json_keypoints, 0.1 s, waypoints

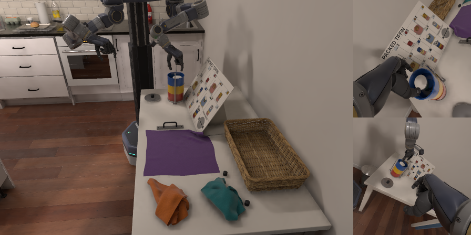R 399 -342 1145, 8 19 -98, 42 89 21, 38, tips 15 10 124, 15 84 126, 6 44 74, -10 40 66, -21 39 59. L 489 26 1048, 3 7 -100, -75 -65 -7, 36, tips 15 -12 124, 15 -82 125, 6 -44 74, -10 -40 66, -22 -39 60. Base. Camera 1719 -556 1604, -75 36 -55, 43 90 0
{"right": {"points": [389.4, -364.5, 1262.2, 386.9, -367.5, 1138.8, 411.2, -315.7, 1150.9], "thumb": [14.7, 10.2, 124.0], "index": [15.1, 83.9, 125.6], "middle": [6.4, 43.6, 73.9], "ring": [-9.7, 40.2, 65.8], "little": [-21.4, 38.8, 59.3]}, "left": {"points": [484.9, 18.1, 1168.0, 467.8, 8.1, 1046.4, 509.8, 44.6, 1050.3], "thumb": [15.3, -11.9, 124.3], "index": [15.0, -81.8, 125.4], "middle": [6.2, -43.6, 74.3], "ring": [-10.2, -40.1, 65.8], "little": [-21.6, -39.2, 59.6]}, "base": [0.0, 0.0, 0.000]}

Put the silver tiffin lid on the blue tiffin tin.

{"right": {"points": [389.3, -365.2, 1282.4, 386.7, -368.3, 1159.0, 411.2, -316.2, 1171.1], "thumb": [14.9, 9.8, 125.0], "index": [15.1, 84.2, 125.3], "middle": [6.3, 43.7, 73.4], "ring": [-9.8, 40.3, 65.2], "little": [-21.0, 38.9, 59.0]}, "left": {"points": [486.0, 17.1, 1188.4, 468.5, 7.9, 1066.8, 510.5, 44.4, 1070.8], "thumb": [15.3, -12.5, 124.1], "index": [15.0, -82.0, 125.4], "middle": [6.2, -43.6, 74.4], "ring": [-10.3, -40.1, 65.3], "little": [-21.5, -39.5, 59.6]}, "base": [0.5, 0.1, 0.000]}
